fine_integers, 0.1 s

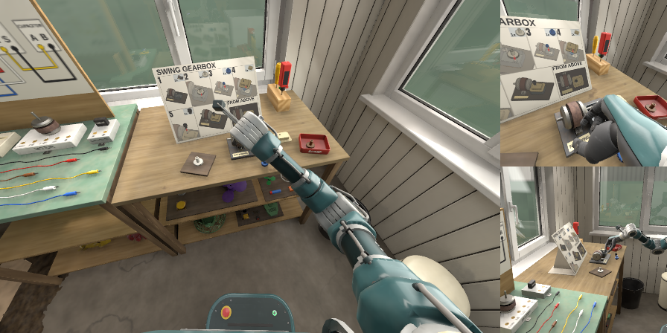R 612 50 858, 28 43 -86, 87 -50 3, 13, tips 15 27 124, 15 67 126, 7 43 74, -10 40 66, -21 40 59. Base. Camera 131 -1 1272, 65 1 -76, 1 -100 0
61193,5008,85769,-24301,-14138,-6969,1281,1519,2713,12400,1491,6667,12565,659,4322,7368,-996,4006,6571,-2107,3957,5941,0,0,0

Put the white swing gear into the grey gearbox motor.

59908,10113,85800,-23584,-14999,-6782,1296,1446,2735,12403,1481,6637,12558,650,4370,7327,-998,4005,6570,-2151,3958,5883,0,-4,-1
